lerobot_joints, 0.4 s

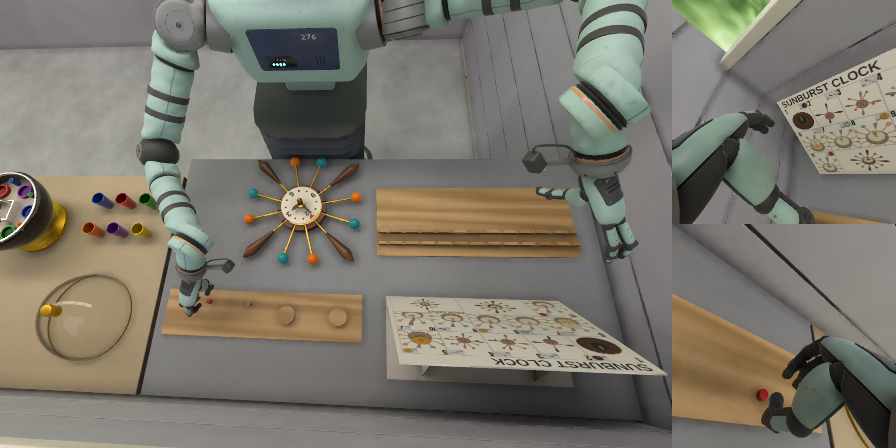R joints 48 33 -30 84 45 -100 92, 622 -240 781, 0 0 -100, 89 -46 0, 11, tips 14 23 91, 15 56 92, 6 37 63. L joints 138 98 -120 97 -124 86 -144, 531 478 1101, 0 0 -100, -80 -61 0, 81, tips 13 28 92, 18 -107 92, 4 -108 93. Torso joints 199. Base. Camera 731 146 1619, -35 -7 -93, -4 100 -6
{"right_j1.pos": 48.1, "right_j2.pos": 33.4, "right_j3.pos": -30.1, "right_j4.pos": 84.2, "right_j5.pos": 45.1, "right_j6.pos": -99.8, "right_j7.pos": 92.5, "right_grip.pos": 14, "right_thumb_x.pos": 14.3, "right_thumb_y.pos": 22.6, "right_thumb_z.pos": 90.5, "right_index_x.pos": 14.6, "right_index_y.pos": 56.2, "right_index_z.pos": 91.6, "right_middle_x.pos": 5.5, "right_middle_y.pos": 36.6, "right_middle_z.pos": 62.7, "left_j1.pos": 138.3, "left_j2.pos": 98.1, "left_j3.pos": -119.6, "left_j4.pos": 96.7, "left_j5.pos": -124.0, "left_j6.pos": 86.0, "left_j7.pos": -144.1, "left_grip.pos": 100, "left_thumb_x.pos": 12.6, "left_thumb_y.pos": 28.5, "left_thumb_z.pos": 91.8, "left_index_x.pos": 17.7, "left_index_y.pos": -106.8, "left_index_z.pos": 92.5, "left_middle_x.pos": 3.9, "left_middle_y.pos": -107.5, "left_middle_z.pos": 93.3, "t1.pos": 199.2, "forward.pos": 0.0, "left.pos": 0.0, "turn_left.pos": 0.0}

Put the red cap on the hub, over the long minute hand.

{"right_j1.pos": 47.8, "right_j2.pos": 33.2, "right_j3.pos": -30.8, "right_j4.pos": 83.1, "right_j5.pos": 43.6, "right_j6.pos": -97.6, "right_j7.pos": 92.0, "right_grip.pos": 14, "right_thumb_x.pos": 14.0, "right_thumb_y.pos": 22.7, "right_thumb_z.pos": 90.0, "right_index_x.pos": 14.3, "right_index_y.pos": 55.6, "right_index_z.pos": 91.3, "right_middle_x.pos": 5.6, "right_middle_y.pos": 36.6, "right_middle_z.pos": 62.8, "left_j1.pos": 138.3, "left_j2.pos": 98.1, "left_j3.pos": -119.6, "left_j4.pos": 96.7, "left_j5.pos": -124.0, "left_j6.pos": 86.0, "left_j7.pos": -144.1, "left_grip.pos": 100, "left_thumb_x.pos": 12.8, "left_thumb_y.pos": 28.9, "left_thumb_z.pos": 91.7, "left_index_x.pos": 17.8, "left_index_y.pos": -106.8, "left_index_z.pos": 92.2, "left_middle_x.pos": 3.9, "left_middle_y.pos": -107.6, "left_middle_z.pos": 93.2, "t1.pos": 199.2, "forward.pos": 0.1, "left.pos": -0.1, "turn_left.pos": 0.0}
